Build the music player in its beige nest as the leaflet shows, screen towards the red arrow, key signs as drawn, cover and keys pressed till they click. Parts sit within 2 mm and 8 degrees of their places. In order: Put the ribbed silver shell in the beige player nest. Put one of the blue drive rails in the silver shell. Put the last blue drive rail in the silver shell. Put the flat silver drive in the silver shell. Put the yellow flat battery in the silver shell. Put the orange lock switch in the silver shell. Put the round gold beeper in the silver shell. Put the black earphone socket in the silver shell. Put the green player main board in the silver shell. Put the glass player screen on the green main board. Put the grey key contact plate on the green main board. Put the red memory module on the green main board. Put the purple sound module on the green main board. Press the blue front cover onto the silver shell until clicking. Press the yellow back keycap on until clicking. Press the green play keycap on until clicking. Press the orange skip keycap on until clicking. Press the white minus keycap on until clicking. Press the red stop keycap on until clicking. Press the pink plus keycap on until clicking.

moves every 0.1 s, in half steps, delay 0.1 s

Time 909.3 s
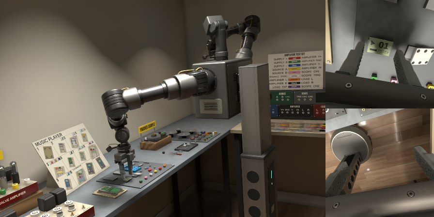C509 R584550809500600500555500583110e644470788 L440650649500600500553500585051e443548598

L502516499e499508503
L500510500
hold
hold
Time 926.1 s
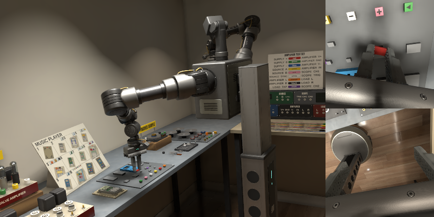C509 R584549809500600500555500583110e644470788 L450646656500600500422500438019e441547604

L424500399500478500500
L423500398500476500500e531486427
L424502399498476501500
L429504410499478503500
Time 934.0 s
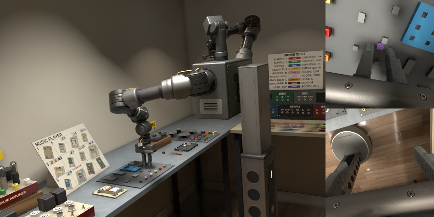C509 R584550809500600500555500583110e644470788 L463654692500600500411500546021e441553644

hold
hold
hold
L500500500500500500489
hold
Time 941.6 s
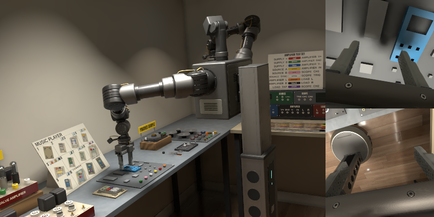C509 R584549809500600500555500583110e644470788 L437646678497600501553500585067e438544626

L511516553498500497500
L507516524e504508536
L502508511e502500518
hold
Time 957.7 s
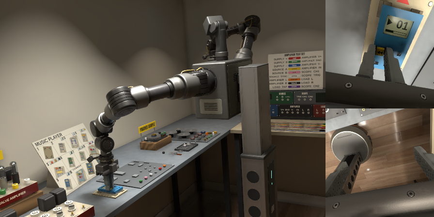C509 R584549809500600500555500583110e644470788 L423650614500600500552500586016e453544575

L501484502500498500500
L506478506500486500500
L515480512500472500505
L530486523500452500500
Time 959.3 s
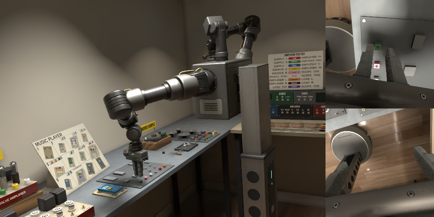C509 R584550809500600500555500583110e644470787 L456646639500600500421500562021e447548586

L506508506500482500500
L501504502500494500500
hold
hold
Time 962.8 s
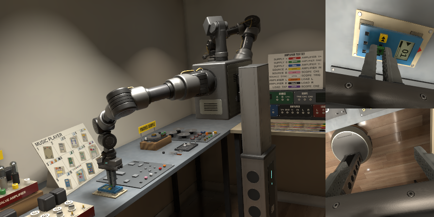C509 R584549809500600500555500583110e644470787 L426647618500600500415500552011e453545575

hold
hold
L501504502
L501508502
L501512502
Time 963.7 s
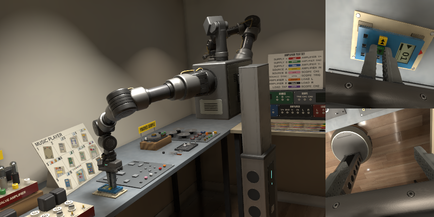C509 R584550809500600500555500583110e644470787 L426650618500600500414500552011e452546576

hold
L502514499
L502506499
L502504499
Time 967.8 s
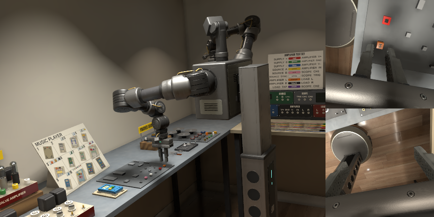C509 R584550809500600500555500583110e644470787 L487647689500600500415500552021e444554655

hold
hold
hold
L499510498
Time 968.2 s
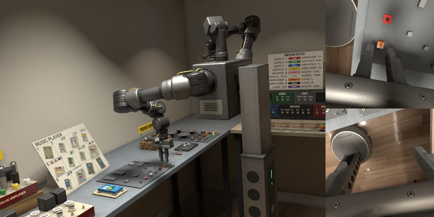C509 R584550809500600500555500583110e644470787 L487648689500600500415500552021e444554655

L497520499
L497526499
L498522501
L500516500
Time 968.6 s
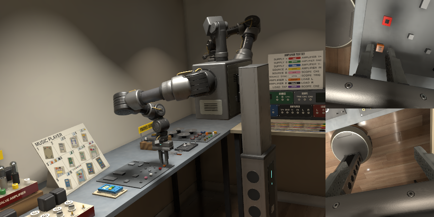C509 R584550809500600500555500583110e644470787 L487651689500600500415500552021e445557654

L503510501
hold
L500502500
hold
L500500500500500500487
hold
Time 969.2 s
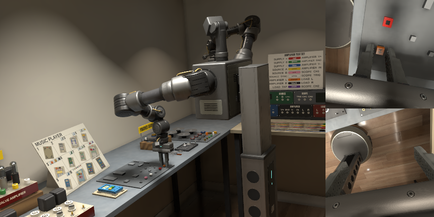C509 R584550809500600500555500583110e644470787 L487653689500600500415500552021e445559654

hold
hold
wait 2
L499500498500500500495
hold
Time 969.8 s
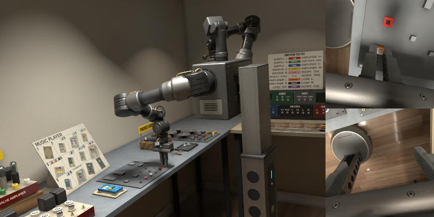C509 R584550809500600500555500583110e644470787 L487653689500600500415500552011e445559654

hold
L500500500
hold
L500498500
L500490500
L499480498
L492470491
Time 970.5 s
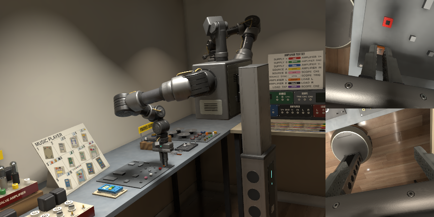C509 R584550809500600500555500583110e644470787 L487653689500600500415500552011e445559654

L483464478
L464470457
L446480437e475468411
L430492419
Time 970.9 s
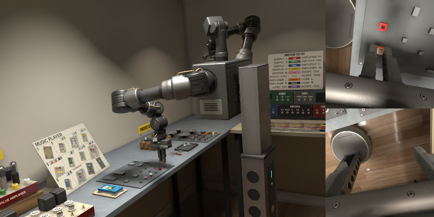C509 R584550809500600500555500583110e644470787 L484647685500600500415500552011e442553649

L421496406
L415500400
L416500402
L417500404e514478366
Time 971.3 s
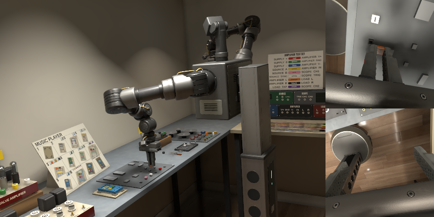C509 R584550809500600500555500583110e644471787 L468645668500600500415500552011e439549623

L416500402
L416500402
L417500404
L417500404
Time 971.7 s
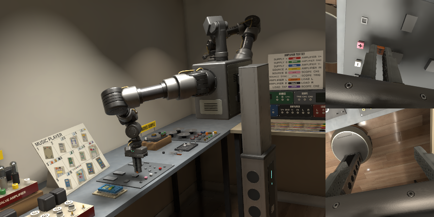C509 R584550809500600500555500583110e644470788 L452646649500600500415500552011e443546598

L417500404
L424500411e530486437
L436500425e523488456
L451506444e516496473
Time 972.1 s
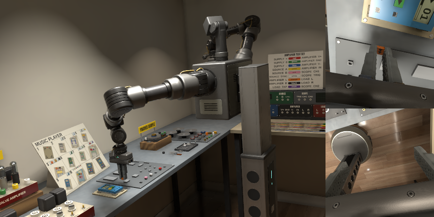C509 R584549809500600500555500583110e644470787 L436646631500600500415500552011e449544581

L467510462e507500488
L482512481e502502496
L491506494
L499504498
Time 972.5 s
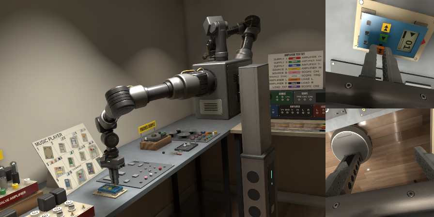C509 R584550809500600500555500583110e644471787 L428647622500600500415500552011e451543578

hold
hold
hold
L501504502
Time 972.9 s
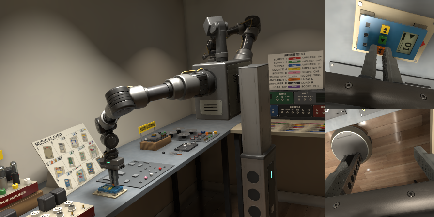C509 R584549809500600500555500583110e644471787 L428648622500600500415500552011e451544578

L501508502
L500512500
L500514500
L500518500
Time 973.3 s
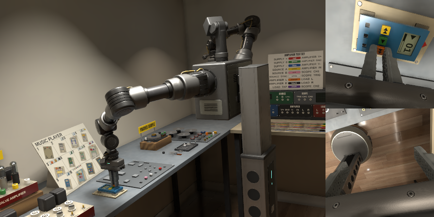C509 R584549809500600500555500583110e644471787 L428649622500600500415500552011e451544578

L500524500
L500526500
L502522499
L502514499
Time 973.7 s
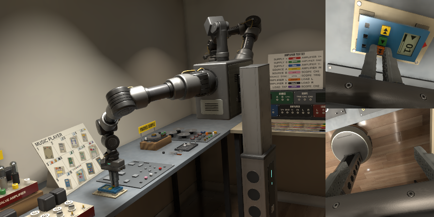C509 R585550809500600500555500583110e644471787 L428650622499600499414499552011e451545579

L502504499
hold
L502502499
hold
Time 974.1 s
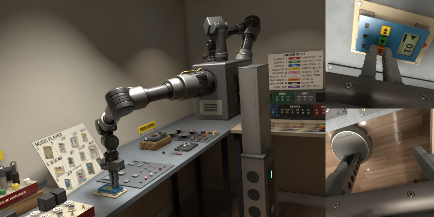C509 R584550809500600500555500583110e644471787 L428650622500600500415500552011e451545578

hold
hold
L500504500502500499510
L500504500500500500505
hold
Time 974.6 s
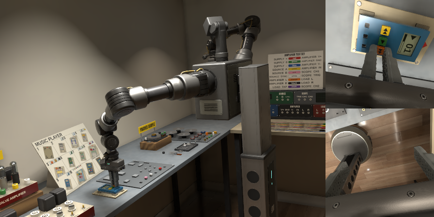C509 R584549809500600500555500583110e644471787 L428650622500600500415500552017e451545578

hold
hold
hold
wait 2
L500490500
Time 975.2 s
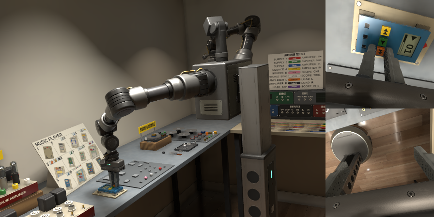C509 R584549809500600500555500583110e644471787 L428650622500600500415500552016e451545578

L503480501500502500500
L507474507502514499500
L518478517500528500505
L535486532500548500500
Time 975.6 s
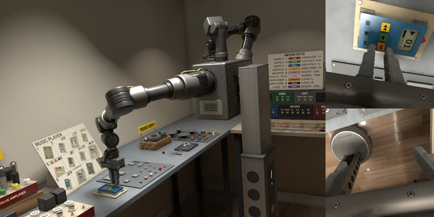C509 R584549809500600500555500583110e644471787 L429647623500600500418500557016e451544577

L552494550500564500500
L566500564500574500500e479498538
L576500572500576500500e474500551
L583500575499574498500e469500561
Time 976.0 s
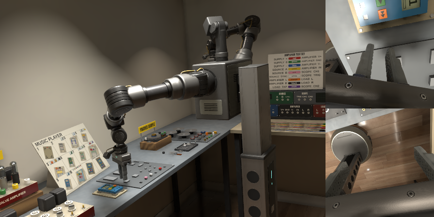C509 R584549809500600500555500583110e644470787 L440645633500600500450500586021e449543581

L583500575499572498500e467504570
L581500576500574500500
L579500572500574500500
L575500570502576499500
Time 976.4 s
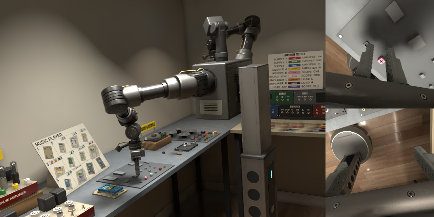C509 R584550809500600500555500583110e644471787 L456645647499600500498500600021e443544595

L564502561501572497500
L549508545500566500500
L533512528500554500500
L517512515500536500500e495506529
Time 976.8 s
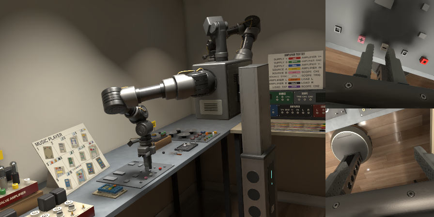C509 R584550809500600500555500583110e644470787 L468646658500600500544500590021e440547612

L506508506502518499500
hold
L500500500500500500500
hold
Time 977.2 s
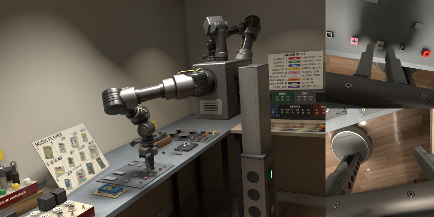C509 R584550809500600500555500583110e644470787 L469648659500600500555500584021e439548615

hold
hold
L499512498500498500500
L499522498500494500500
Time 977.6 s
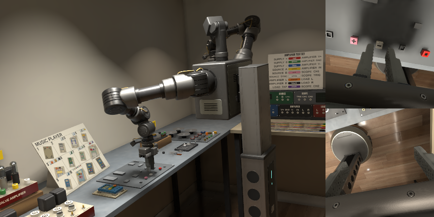C509 R584550809500600500555500583110e644470787 L469648659500600500555500584021e439548616

L499526498
L500522500
L500516500
L502510499
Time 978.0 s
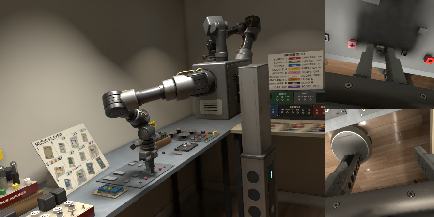C509 R584549809500600500555500583110e644470787 L469652659500600500552500585021e440551616

hold
L500502500
hold
L500500500500500500487
hold
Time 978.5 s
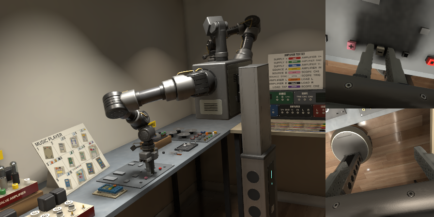C509 R584550809500600500555500583110e644470787 L469653659500600500552500585021e440552616

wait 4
L500500500500500500492
hold
hold
hold
L500490500
L499480498
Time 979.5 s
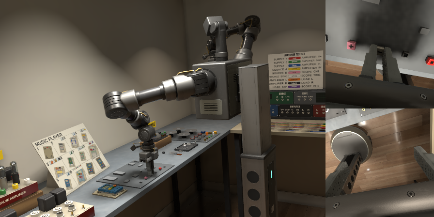C509 R584550809500600500555500583110e644470787 L469653659500600500552500585011e440552616

L492468491
L484466479
L465470458
L451480437
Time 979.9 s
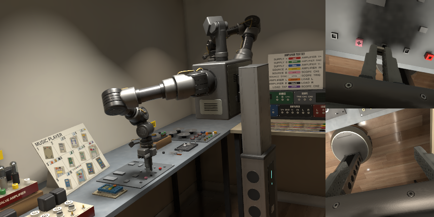C509 R584550809500600500555500583110e644470787 L467647657500600500552500585011e440548613

L435490416e527474389
L426498407500498500500
L422500403
L420500402
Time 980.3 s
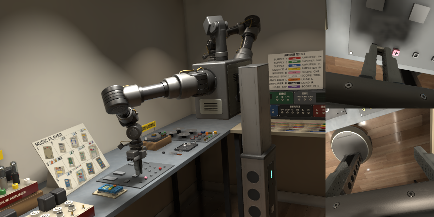C509 R584549809500600500555500583110e644470788 L454646641500600500552500586011e444543593

L422500403
L422500403
L429500410
L438500424
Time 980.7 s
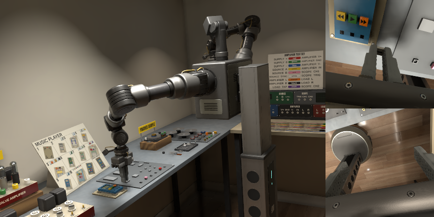C509 R584550809500600500555500583110e644470788 L438646622500600500552500586011e453542575

L452506443
L468510463
L484512479
hold
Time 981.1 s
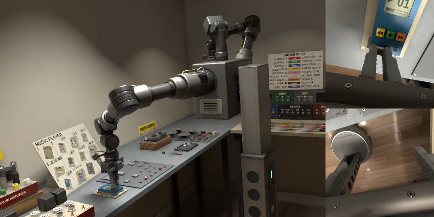C509 R584549809500600500555500583110e644470788 L429647612500600500552500586011e456542570

L499504498
hold
hold
hold
L502504499
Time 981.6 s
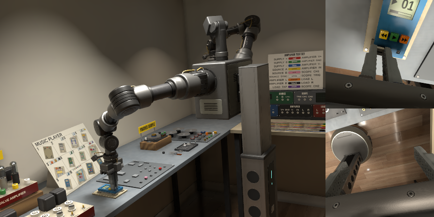C509 R584549809500600500555500583110e644470788 L429648611500600500552500586011e456543570

L502508499
L502512499
L500514500
L500518500
